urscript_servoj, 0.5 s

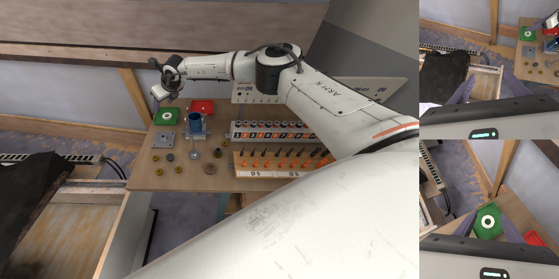R joints 92 15 -106 54 -92 44 20, 739 -83 84, 54 22 -81, 39 -92 1, 68. L joints 104 71 -64 118 -86 98 38, 450 310 325, 49 -9 -87, -17 -99 1, 85. Torso joints 344. Base. Head -26 50. Camera 139 -34 489, 57 -29 -77, -45 -90 0
servoj([1.5992, 0.2664, -1.8561, 0.9429, -1.5992, 0.7670, 0.3573]) # right
rq_move(120) # right
servoj([1.8127, 1.2400, -1.1194, 2.0530, -1.4985, 1.7150, 0.6615]) # left
rq_move(87) # left
set_torso([0.344])
set_base([0.000, 0.000, 0.0000])
set_head([-0.4620, 0.8738])

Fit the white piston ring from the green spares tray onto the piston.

servoj([1.5701, 0.2597, -1.8651, 0.9313, -1.6156, 0.7377, 0.3654]) # right
